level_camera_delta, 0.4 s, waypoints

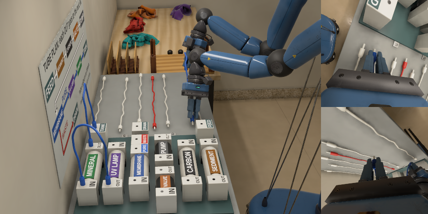R 101 733 1726, -34 87 -36, 73 0 -69, 13. L 103 806 1403, -12 86 -49, -95 -24 -19, 13. Base. Camera 848, -1 48 88, 100 3 0

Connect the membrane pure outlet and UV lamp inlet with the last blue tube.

R452487347500489499488 L475420462547481494487 B500500500
